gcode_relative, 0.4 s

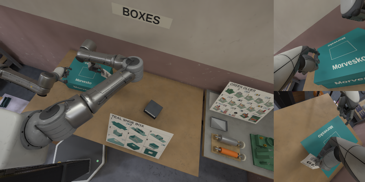R 539 -332 249, -1 -62 -78, 1 78 -62, 0, tips 17 42 133, 18 54 135, 7 49 67, -11 47 60. L 521 -73 208, 16 -2 -99, -99 2 -16, 0, tips 27 -86 102, 31 -119 131, 5 -44 70, -11 -40 63. Base. Camera -40 -490 1062, 44 -11 -89, -7 -99 9

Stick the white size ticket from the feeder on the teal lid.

T1 G91 G1 X38.8 Y81.3 Z0.7 A-0.4 B0.1 C-9.0 S0.0
T2 G91 G1 X-27.7 Y-49.2 Z-2.0 A0.5 B-1.6 C-8.8 S0.0
